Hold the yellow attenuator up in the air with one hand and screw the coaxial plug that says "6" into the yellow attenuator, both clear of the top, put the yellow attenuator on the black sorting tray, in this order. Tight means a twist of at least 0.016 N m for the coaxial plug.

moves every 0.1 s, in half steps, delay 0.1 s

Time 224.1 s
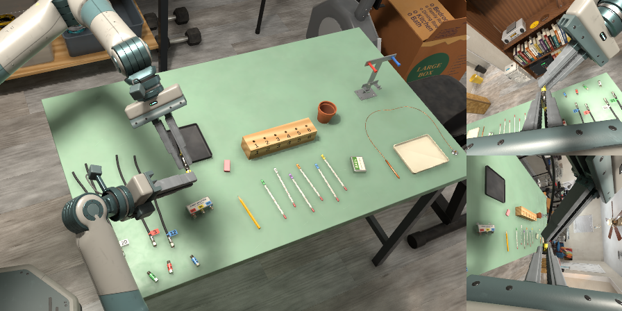C552 R499739414575533558540408499011e479761309 L495737421555566449416547471010e412710525

L495500498535520421500e476530524
L495500498535520421500
L493498495537520422500
L493498495535518426500
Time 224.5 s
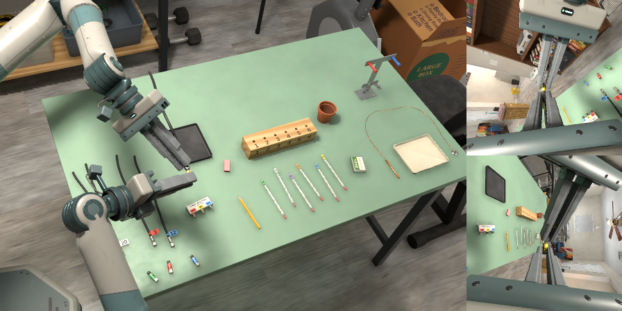C552 R499739414575533558540409500011e479760309 L495737421575547453443582491010e409716529

L493498495529516439500
L495498496522512455540
L495498496514508473540
L497498497506504485540
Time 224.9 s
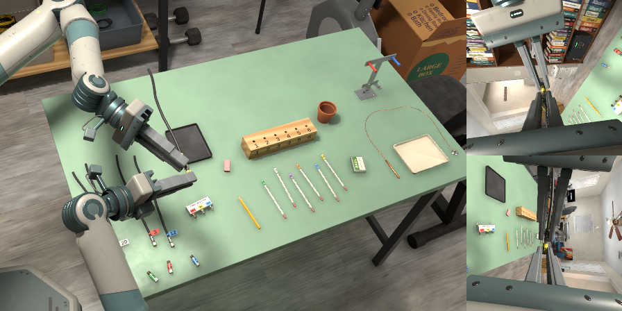C552 R499739414575533557540408499011e479761310 L495737421584529453472596509039e407725531

L499500497502502495515
L498498499499500502500
L497496501490494524500e502466496
L494494504480488546500
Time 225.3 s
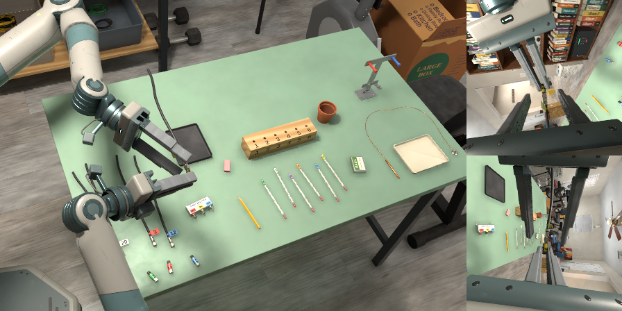C552 R499739414575532557540408499011e479761309 L495737421584527453475596510066e407725531

L494490504469484570500
L492490503463480584500e507414479
L494488504456478594500e518440475
L497488501452476603500e540486469
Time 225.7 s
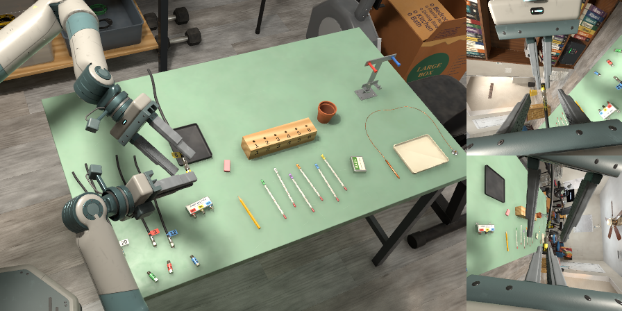C552 R499739414575532557540408499011e479761310 L494737421577544454448585495066e408716529

L498490499449476611500e553512464
L499494497444474617500
L499496497442474621500
L499494497441474625500
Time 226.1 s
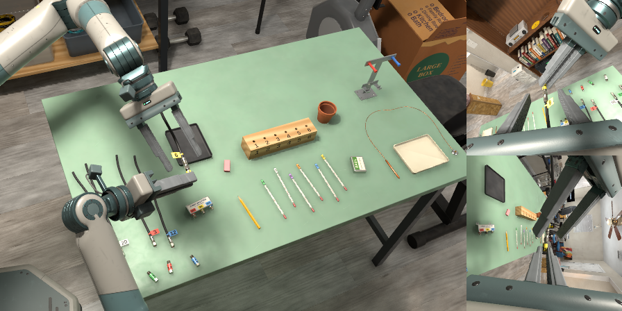C552 R500739414575532557540408499011e479761310 L495736422550568447414539468066e414714524

L501496498441474625500
L503498499441472625500
L504500500442472625500
L502500501442472625500
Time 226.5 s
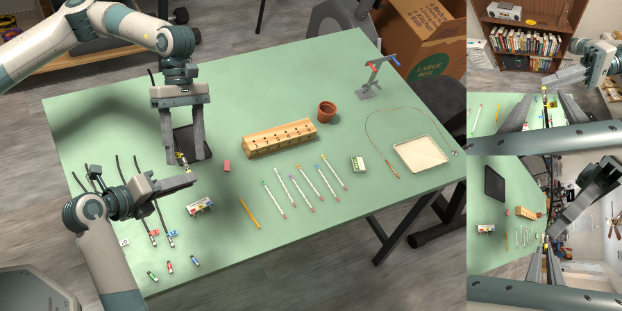C552 R500739414575532557540408499011e479761310 L496736423507567426422457454066e425721516

L502502501442472625500
Re498504499 L502504501441472625500e518588484
L500506500441472623500
L499506502441472623500
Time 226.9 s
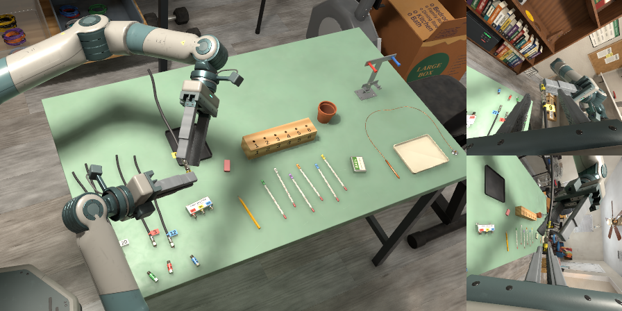C552 R500739414575532557540408499011e479761310 L496736423483536408477408468066e429734513

L497506501442472625500
L497504497442472625500
L495504491445472620500
L496502489455478598500
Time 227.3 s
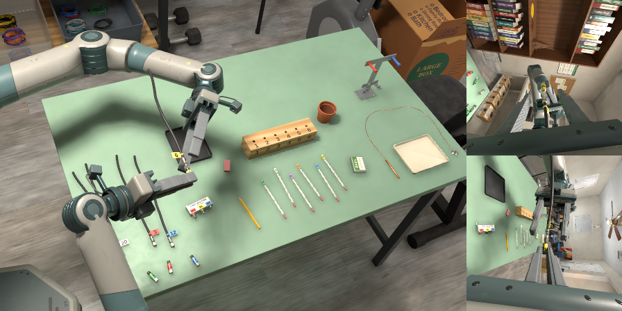C552 R500739414575532557540408499011e479761310 L496737423486499401536407496066e425746516

L496502489466484572500
L497500492480490541500
hold
L497498497497498507500
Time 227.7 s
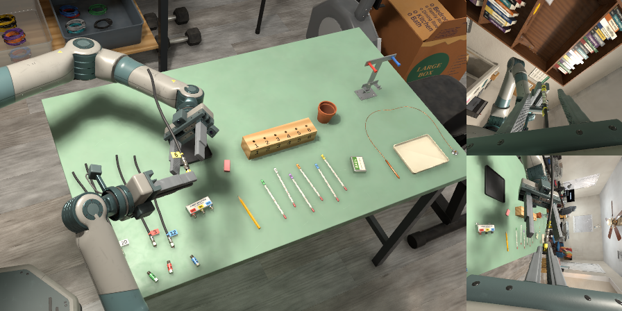C552 R499739414575532557540408499011e479761310 L496738421503474403574436520066e416758522

hold
hold
hold
L496498498501500498460
